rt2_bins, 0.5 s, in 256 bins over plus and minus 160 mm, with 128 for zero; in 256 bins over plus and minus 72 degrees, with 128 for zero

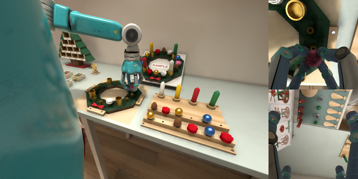R 521 -255 407, 0 0 -100, 0 100 0, 126, tips 0 -73 123, 72 0 123, 0 72 123, -72 0 123. L 361 451 60, 0 1 -100, 99 -16 0, 22, tips 0 17 123, 18 0 122, 0 -18 123, -18 0 123. Base. Head 57 31. Camera 126 75 313, 47 72 -51, 83 -55 0

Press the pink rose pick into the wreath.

0 128 128 128 128 128 128 0 128 128 128 128 128 128 128 128 128 128 128 128 128 128 117 128 128 128 238 128 128 128 128 128 128 128 128 128 128 128 128 128 128 128 128 128
